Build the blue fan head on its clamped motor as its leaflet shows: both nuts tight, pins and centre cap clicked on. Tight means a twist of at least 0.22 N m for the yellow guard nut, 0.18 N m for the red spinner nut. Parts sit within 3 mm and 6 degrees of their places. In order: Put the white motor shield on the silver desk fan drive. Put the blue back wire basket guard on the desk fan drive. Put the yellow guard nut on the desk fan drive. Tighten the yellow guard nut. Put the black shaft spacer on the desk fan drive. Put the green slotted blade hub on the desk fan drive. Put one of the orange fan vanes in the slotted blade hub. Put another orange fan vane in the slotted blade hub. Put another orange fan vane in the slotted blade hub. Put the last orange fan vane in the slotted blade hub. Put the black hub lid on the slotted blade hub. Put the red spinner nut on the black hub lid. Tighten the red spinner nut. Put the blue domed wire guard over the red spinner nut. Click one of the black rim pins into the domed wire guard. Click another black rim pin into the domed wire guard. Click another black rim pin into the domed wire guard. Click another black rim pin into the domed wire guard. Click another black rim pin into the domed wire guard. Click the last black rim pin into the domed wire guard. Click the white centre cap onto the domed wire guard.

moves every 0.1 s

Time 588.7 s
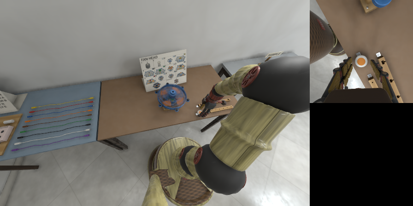C559 R599685345500600500520500598063e565537285

R498508499
R499504499
R500501499
hold
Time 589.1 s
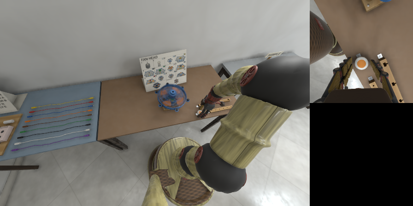C559 R598688345500600499520500598063e566538287

hold
R500498499501500500460
R500498499501500500460
R499498499500500500460
